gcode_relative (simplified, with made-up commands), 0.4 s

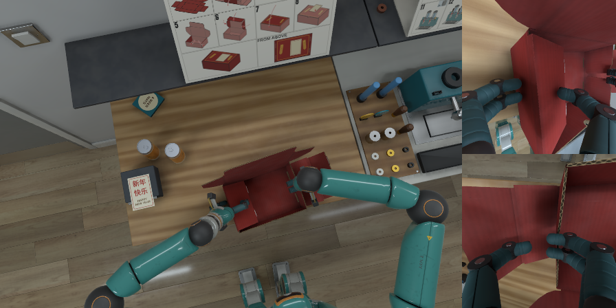R 503 -154 73, 4 -18 -98, -15 97 -19, 20, tips 0 -19 130, 12 19 131, -12 18 131. L 477 103 60, 29 -49 -82, -2 -86 51, 51, tips 0 35 131, 12 -33 132, -12 -33 132. Base. Camera 449 119 1193, 18 -3 -98, -20 -98 0

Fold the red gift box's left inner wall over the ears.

T1 G91 G1 X0.0 Y0.0 Z0.0 A0.0 B0.0 C0.0 S24.3
T2 G91 G1 X11.4 Y-0.5 Z-14.9 A14.8 B-4.8 C4.2 S49.9
